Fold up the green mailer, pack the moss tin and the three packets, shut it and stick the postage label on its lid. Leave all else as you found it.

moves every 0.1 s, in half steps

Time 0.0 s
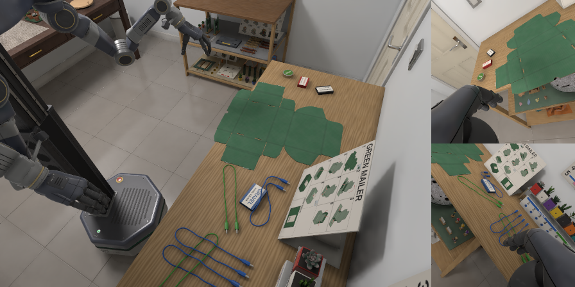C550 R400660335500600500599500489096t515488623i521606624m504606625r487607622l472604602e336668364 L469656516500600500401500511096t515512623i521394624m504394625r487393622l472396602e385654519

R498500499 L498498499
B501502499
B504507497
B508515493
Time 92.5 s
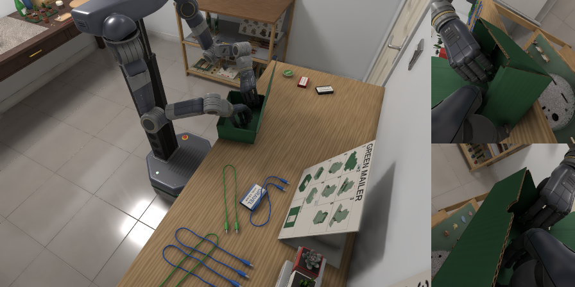C550 R519706448543588480539502592024t514526625i520560623m504569625r487570622l473573609e424693446 L534704485545589488527499596010t517451622i521425625m504426625r487427621l473412610e486692573

Lr501504499
Lt500486494i500505499m500507498r500502500
Lt500499500i500501500m500501500r500500499
Lt500501500i500499500m500499500r500498500l500499500
L496500494i500499500m500499500l500501500
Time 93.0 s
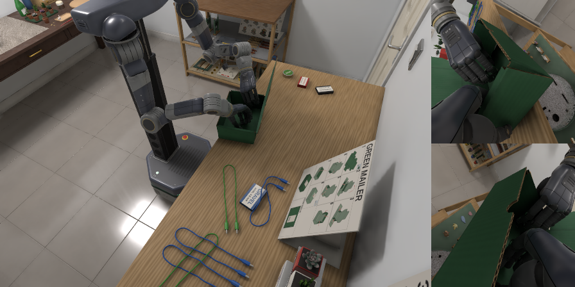C550 R519706448543588480539502592024t514526625i520560623m504569625r487570622l473573609e424693446 L534703485545588488527500596016t517454624i521423625m504424626r487426621l472412610e486692573

L496502494t500499499l500503500
L497504497r500501500l500504500
L498504495t500496498r500503500l500505500
L496504494t500495498r500505500l500506500
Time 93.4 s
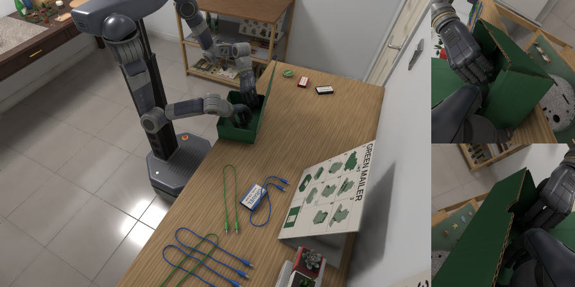C550 R519706448543588480539502592024t514526625i520560623m504569625r487570622l473573609e424693446 L534704484545588488527500596019t516458624i521423625m503424626r488427621l473418610e486692573

L496506494t501493498r500506500l500506500
L496506494t501492497r500506500l500506500
L497506492500498500500t501490497i500501500l500506500
L497506492t502488496i500501500m500502500r500505499l500507500
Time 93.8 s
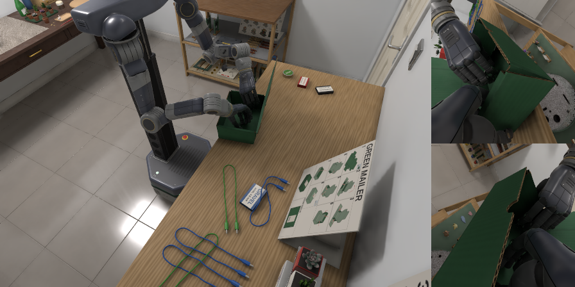C550 R519706448543588480539502592024t514526625i520560623m504569625r487570622l473573609e424693446 L533704483546588488526500597020t515459625i521424625m504425625r487431622l472426610e486693572

L496506494t502487495i500503500m500504500r500505499l500507500
L496506494t502485495i500504500m500506500l501507500
Lt503484494i500506500m500506500l501506499
Lt503483494i500506500m500506500
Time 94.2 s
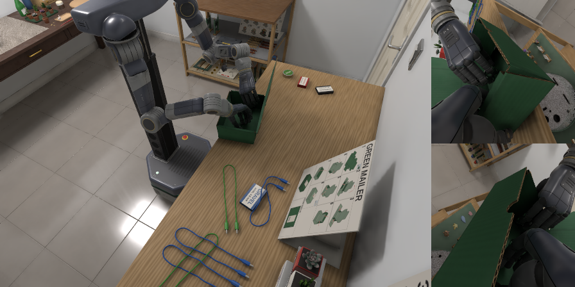C550 R519706448543588480539502592024t514526625i520560623m504569625r487570622l473573609e424693446 L533704483546588488526500597014t515459624i521429625m504430626r487433621l473434609e486693572

Lt504482493i500507500m500505500
Lt504481492m500505499
Lt502485494i500504499m501504498l499499500
Lt503476489i500509497m501506497r501503500
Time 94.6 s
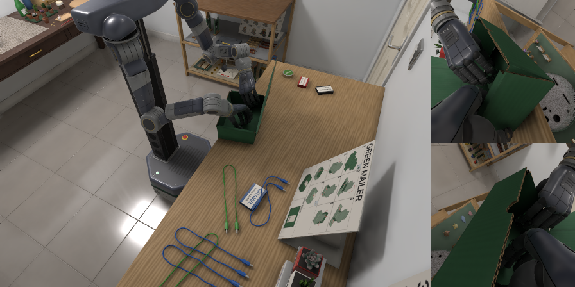C550 R519706448543588480539502592024t514526625i520559622m504569625r487570622l473573609e424693446 L533704483546588488526500597010t515458624i521432625m504433626r487434621l473435609e486693572

Lt504467482i500514495m501509496r501504499
Lt505467483
Lt505468483r500504499
L494502493
Lt505469484
L494500493
Li499511497
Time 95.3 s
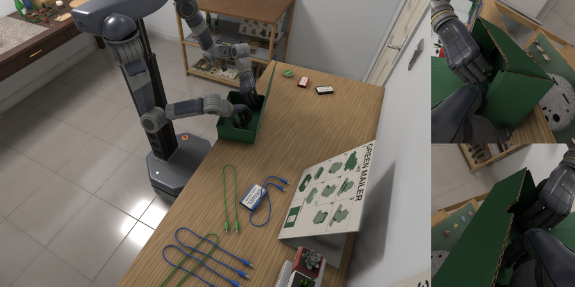C550 R519706448543588480539502592024t514526625i520559622m504569625r487570622l473573609e424693446 L533704484546588489526499597007t515456624i521434624m504434625r487435621l472434609e486693572

hold
L494500493
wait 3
L496500499t504475487i500509497m500505498
L499500504498502499500t504479490i500506498m500504499
L497500503500502489500t503482492i500505499r500503499
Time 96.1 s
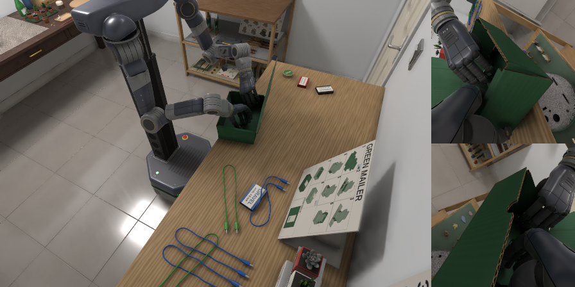C550 R519706448543588480539502592024t514526625i520560623m504569625r487570622l473573609e424693446 L534704484547588488527499596007t515455623i521433625m504433625r487434621l472434609e485693573

L496500500502500479500t503485494m500504499
L496500500504500474500t502487495i500505499
L498500499502500473500t502488495
L498500499502502473500t502491496i500503499m500503498r501503499
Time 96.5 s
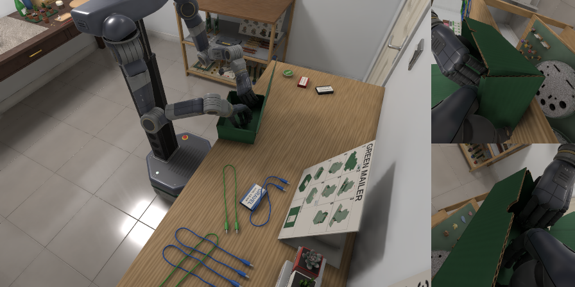C550 R519706448543588480539502592024t514526625i520560623m504569625r487570622l473573609e423693446 L534704484562578489527492596008t516456624i521432625m504433625r487435621l472434609e478695572

L500500500503502471500t501493497i500502499m500502499r501502500
L500502500503502471500t500493498
L499504502504504474500i500504500
L499512502503504482500t497491497
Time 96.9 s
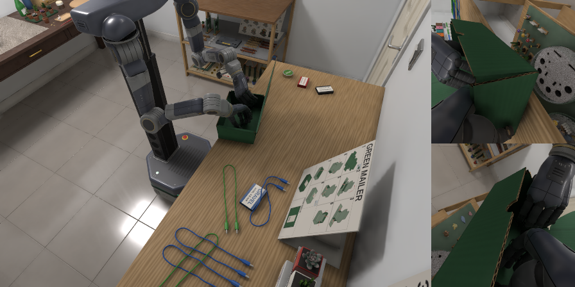C550 R519706447543588480539502592024t515526625i520560623m504569625r487570622l473573609e424692446 L534703484574566490526485595009t518456624i521432625m504433625r488436621l472434609e470697571

L502518501t497489495i500505499
L502524501t498489495m500503499
L504528501t499488495l500501500
L504534501
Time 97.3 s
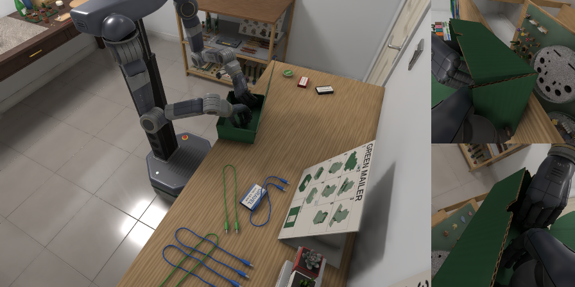C550 R519706447544588480539501592024t515526625i520560623m504569625r487570622l473573609e424692446 L533703484574567491525485596008t517456624i521432625m504434625r488436621l472435609e469697571

L504538501
L504542501
L506546502
hold
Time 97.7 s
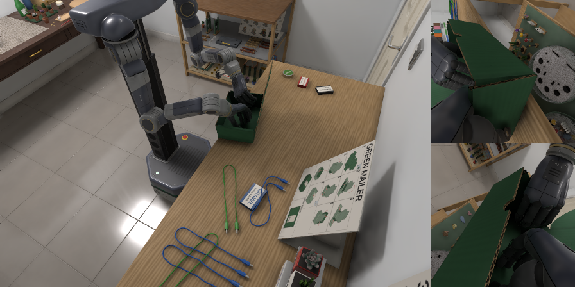C550 R519705447544588480539501592024t514526624i520561623m504569625r487570622l473573609e424692446 L533703484575566491526483595009t514457624i521432625m504434625r488436621l472435609e469697571

hold
hold
L511534500493500497500t503485494i500507499m500504499r500501500
L509522499492500499500t505475488i500512497m500507498r500503499
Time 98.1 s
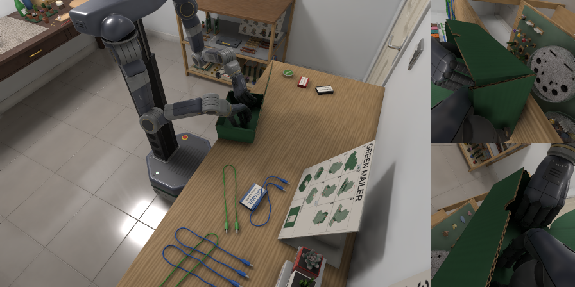C550 R519706447544588480539501592024t514526625i520561623m504569625r487570622l473573609e424693446 L533703484574567493525483595008t514456624i521431625m504434625r488436621l472435609e471697571

L508512501492502499500t505469484i499516495m501509497
L506500502493504495500r500504499e474504500
L507496503494506493500t505470484
L508496501492504499500
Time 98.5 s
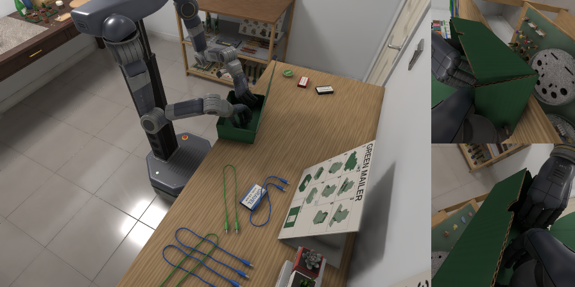C550 R519706448543588480539501592024t515526625i520561623m504569625r487570622l473573609e424693446 L534703484571570493525485596005t515454623i520433624m505434625r488437621l472435609e474696572

L508496501490504503500i500514496
L508496501492504503500
L508496501493502506500
L506494500495500507500
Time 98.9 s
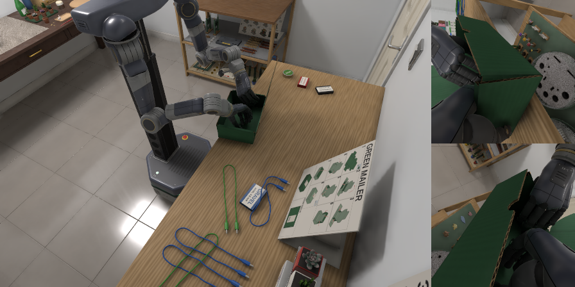C550 R519706448543588480539502592025t515526625i520562623m504569625r487570622l473573609e424693446 L535703484567573490526489596004t515454623i521435624m505435625r488436622l472435609e476696573

L504496500496500505500
hold
hold
hold
hold
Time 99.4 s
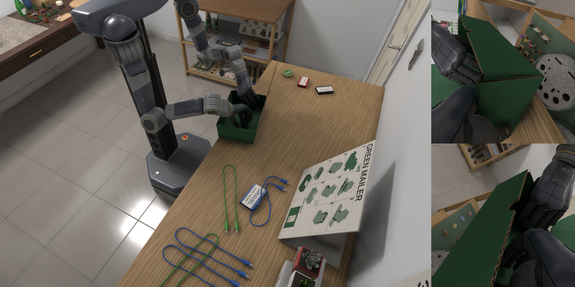C550 R520706448543588480539502592025t515526625i520562623m504569625r487570622l473573609e424693446 L535703484566574489527490596004t515454623i521435624m505435625r488436622l472435609e477695573

L500498500499502491500t502476488i499509498m499506498
L502500501500506483500t501479490i500507498
L502502501502508479500t500482491i500506498m499505498
L503506499504508480500t499484492i500506498m500504498
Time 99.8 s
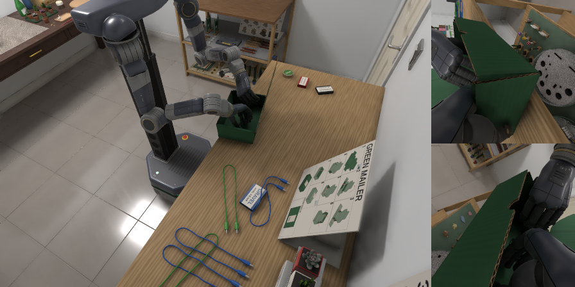C550 R519706448544588480539501592025t515526625i520562623m504569625r487570622l473573609e424693446 L536703484572568487529487595004t517454623i522434624m504435625r488437621l472435609e473696573

L502512501501506486500t498485493i499505499m500503499
L504518501t497486493i499504499
L504524500t500486494i499505499r500502500
L504526500
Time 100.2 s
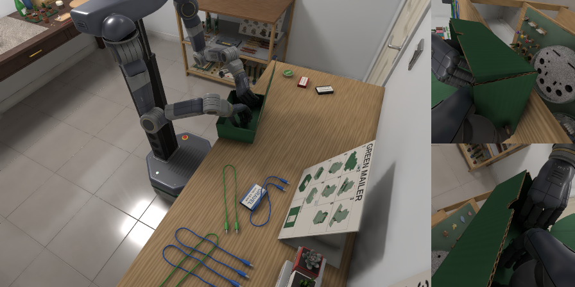C550 R519706448544588480539501592025t515526625i519563623m504569625r487570622l473573609e424693446 L536703484574567488529485595005t517455623i521434624m504435625r488437621l472435609e473696573

L504530501r500501500
L506534502t499486494i500504499
L506538500
L506540500t500487494
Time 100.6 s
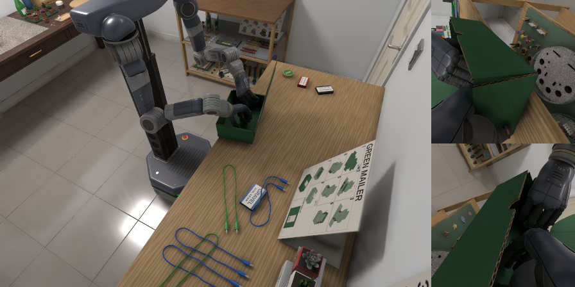C550 R519706447544588480539501592025t515526625i519563623m504569625r487570622l473573609e424693446 L536703484573567488529485595005t517455623i521434624m504435625r488437622l472435609e473696573

L506540502
hold
Lt500487495
hold
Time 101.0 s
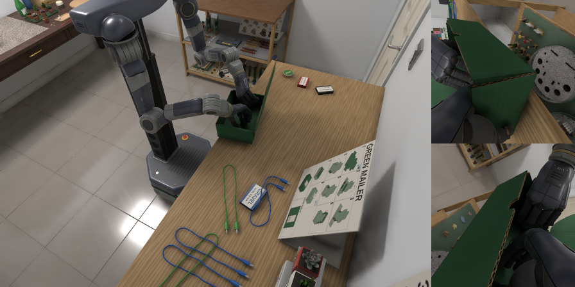C550 R519706447544588480539501592025t515526625i519563623m504569625r487570622l473573609e424693446 L536703484574566489530483594005t516455623i521434624m504435625r488437622l472435609e474696573

Lt501484493i500506499
Lt502474487i499511497m501506498r500502499
Lt503471484i499513496m501507497
L507542503t503471484i499514496r500503499
Lr500504499
L507542503t503471484
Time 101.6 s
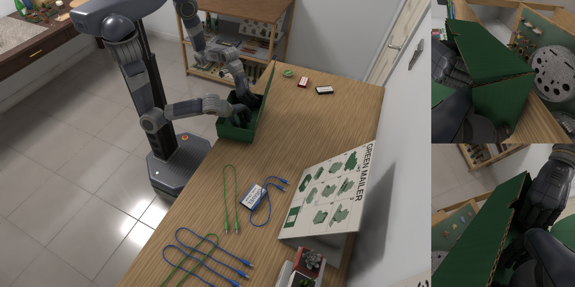C550 R519706447544588480539501592025t515526625i519563623m504569625r487570622l473573609e424693446 L535703484574566489530482594004t516454623i520434625m504436624r487438621l472435609e474696573

hold
Lr501502499
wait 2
L507542503494502498500r500504499
L507542503496502500500
L505540504497502501500
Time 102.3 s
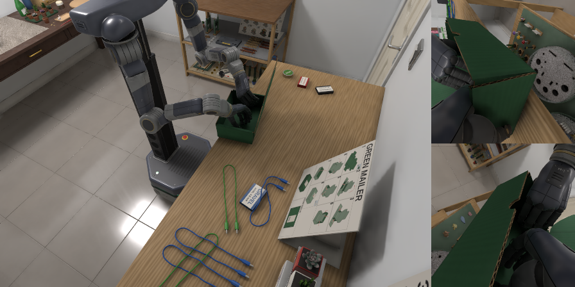C550 R519706447544588480539501592025t515526625i520563623m504569625r487570622l473573609e424693446 L536703484573567490530482594004t516454623i520434625m504436624r488438621l472435609e476696573

L505538504500502500500
L505536504503506499500
L505534504504506500500
L503534503506504502500
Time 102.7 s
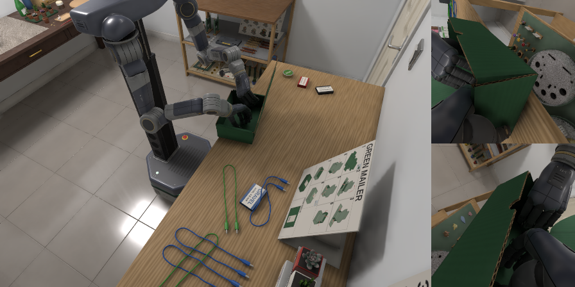C550 R519706448544588480539501592025t515526625i520562623m504569625r487570622l473573609e424693446 L535704484570571490530483594004t514454623i519434625m504435624r487438621l472435609e479695573

L503534503506502502500
hold
hold
L503532503504502501500
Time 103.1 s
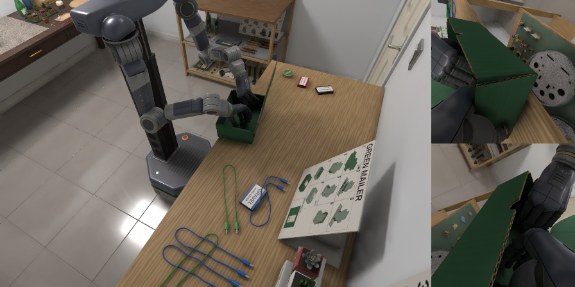C550 R519706448543588480539502592025t515526625i520562623m504569625r487570622l473573609e424693446 L535704484570571491530482594004t514454623i519434625m504436624r487438621l472435609e480695573

hold
hold
L503524503t504478489i501510497m500505499r501502499
L501514503502502501500t504483492i501507498m500504499
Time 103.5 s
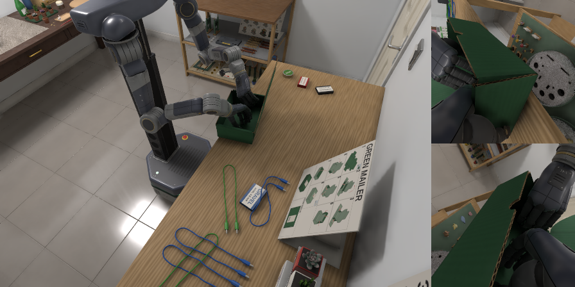C550 R519706448543588480539502592025t515526625i520562623m504569625r487570622l473573609e424693446 L535704484569572491531482594004t514454623i519434625m504435624r487437621l472435609e480695573

L500504500499502502500t503486495i501505499m500503500
L498498499t502489496i501504499m500502500r500501500
L498498499t501490496i501503499
Lt500493497i501502499m500501499
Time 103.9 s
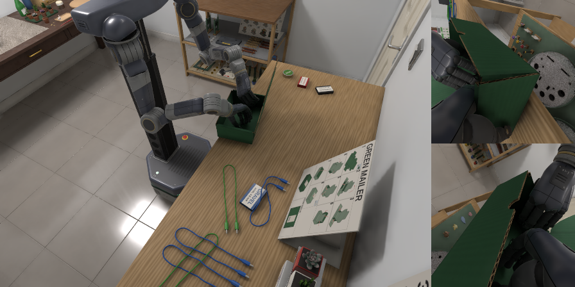C550 R519706448543588480539502592025t515526625i520561623m504569625r487570622l473573609e424693446 L535703484569572491531482593005t515454624i520433625m504435625r488437622l472435609e481695573

Lt500496498i500501500m500501500
Lr500501500
Lt499496499i500501500
Lm500501500
Rt500498500m500501500r500501500 Lt500494498
Rt500490501i501516504m500509501r500509501l499507500 L499500502t500489496i500503499m500502499
R500508500t500474501i501529504m500521502r500520502l499520498 L499502502t500487495i500505499m500503499
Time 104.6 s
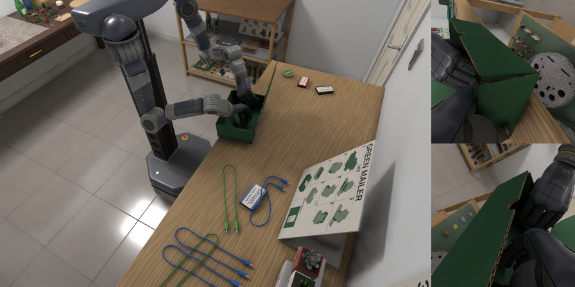C550 R519706448543588480539502592027t515525625i520561623m504571626r487572622l472574609e424693446 L535703484569572490531483593006t515455624i521433625m504434625r488437622l472435609e480694573

R500488500t501467499i501541502m500534500r500527501l498527495 Lr500502499
R501466503t501471497i501540500r501522499l500521494
R502446501501500498500t500475494i501523496m500517498r500516498l501511495 L499502502
R496436500t500480494r500510498l501505497 Lt501487494i500506498m501504498
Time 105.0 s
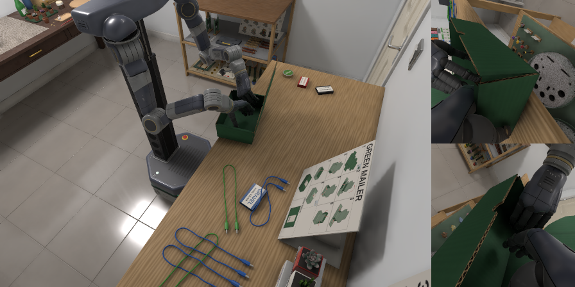C550 R520699448543588481539501592096t516493624i521604625m504605626r488601623l472600605e426691443 L535703484568572490532483593005t515454624i521433625m504435625r487437622l472435609e480695573

R492430499t500485494i500502499 Lt501485493i500507498m501505498
R491428496500504500500 Lt501483492i500508498
R488438493504520500500t501494497
R485452494511534500500t499503502
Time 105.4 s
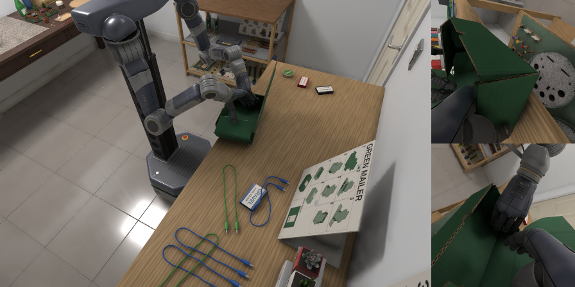C550 R518685447542588479545500590096t516478618i521606624m504607625r487607621l472603603e431688438 L535703484569572490532482593005t515454623i521433625m504435625r487437622l472435609e480695573

R485468494512540503500t501508504 L499502502
R487478495512542503500t501509504
R487484495511542500500t500506502
R487486495511542500500
